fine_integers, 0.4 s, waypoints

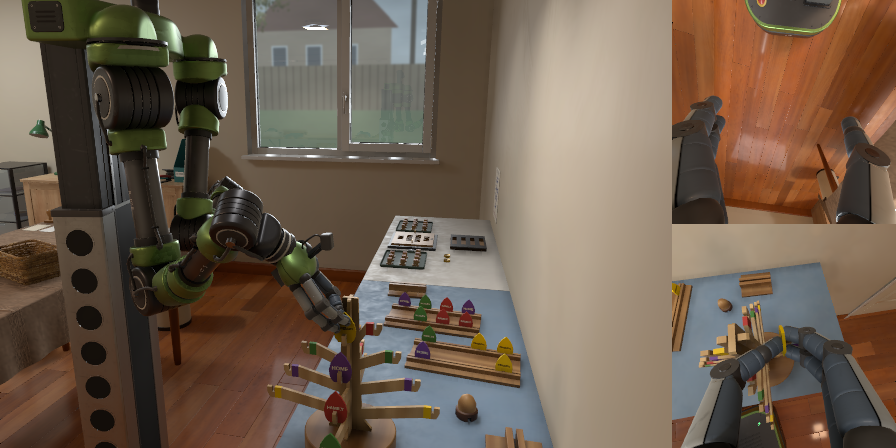R 486 -435 1049, 62 -23 -75, -27 -96 7, 0, tips 0 -7 143, 12 6 146, -12 6 146. L 16 422 887, 0 0 -100, -100 0 0, 126, tips 0 75 145, 12 -74 147, -12 -74 147. Base. Camera 516 -1208 1404, -4 97 -24, 100 4 0
48606,-43465,104923,27742,-3517,10307,0,0,-736,14339,1151,551,14594,-1151,602,14574,1647,42203,88674,22204,-22202,-12,12610,0,7519,14543,1151,-7409,14653,-1152,-7409,14653,0,0,0

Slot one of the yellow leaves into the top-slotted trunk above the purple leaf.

48655,-43492,104266,27751,-3515,10274,0,0,1973,12636,1152,-2131,12918,-1151,-1898,13077,1674,42173,88695,22193,-22191,2,12610,0,7519,14542,1152,-7410,14652,-1152,-7410,14652,0,13,2
